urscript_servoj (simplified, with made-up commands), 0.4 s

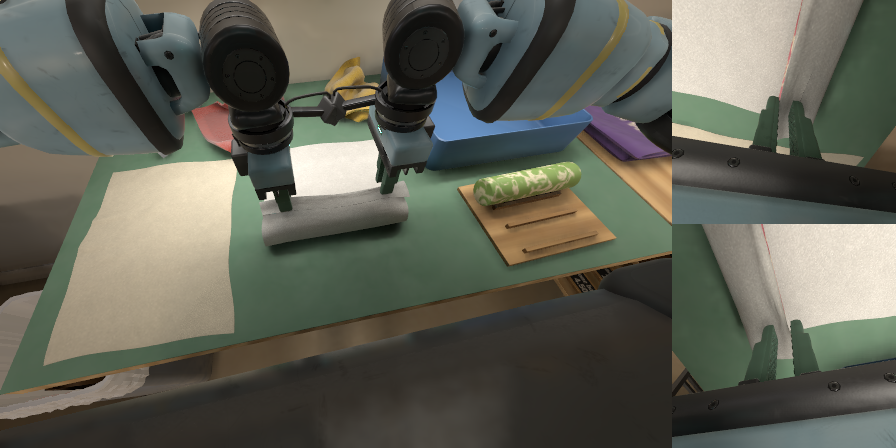R joints 126 39 -85 113 93 -96 -15, 473 -153 71, 1 -1 -100, 100 -2 1, 16. L joints 131 16 -92 100 97 -89 -7, 472 15 69, 0 0 -100, -100 1 0, 12. Torso joints 302. Base. Head -12 58. Camera 213 -14 388, 52 -11 -85, -21 -98 0
right: servoj([2.1921, 0.6768, -1.4765, 1.9658, 1.6294, -1.6717, -0.2626])
right: rq_move(218)
left: servoj([2.2898, 0.2833, -1.6001, 1.7403, 1.6914, -1.5580, -0.1276])
left: rq_move(227)
set_torso([0.302])
set_base([0.000, 0.000, 0.0000])
set_head([-0.2104, 1.0108])

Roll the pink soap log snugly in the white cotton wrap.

right: servoj([2.1873, 0.6593, -1.4765, 1.9069, 1.6194, -1.6733, -0.3044])
right: rq_move(174)
left: servoj([2.2824, 0.2718, -1.5987, 1.6790, 1.6854, -1.5642, -0.1769])
left: rq_move(175)
set_base([0.000, 0.000, 0.0001])
set_head([-0.2094, 1.0095])
